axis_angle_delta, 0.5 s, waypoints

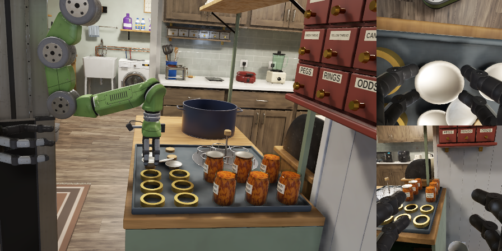R 434 39 232, 31 95 0, 95 -31 1, 81, tips 18 -49 147, 18 48 147, -18 48 147, -18 -48 147. L 201 433 44, 0 0 -100, -92 38 0, 51, tips 19 34 147, 18 -33 147, -18 -33 147, -18 34 147. Base. Camera 1179 -80 485, -79 55 -27, 55 83 7

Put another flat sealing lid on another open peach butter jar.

right position: 0.0 0.0 0.0; gripper: 8.1; thumb: 0.0 0.0 0.0; index: 0.0 0.0 0.0; middle: 0.0 0.0 0.0; ring: 0.0 0.0 0.0
left position: 16.9 4.2 7.5; rotation: -0.03 -0.01 -1.00 4.8; gripper: 3.6; thumb: 0.0 -0.2 0.0; index: 0.0 0.4 -0.1; middle: 0.0 0.4 -0.1; ring: 0.0 -0.4 -0.1
base: 0.0 0.0 0.0
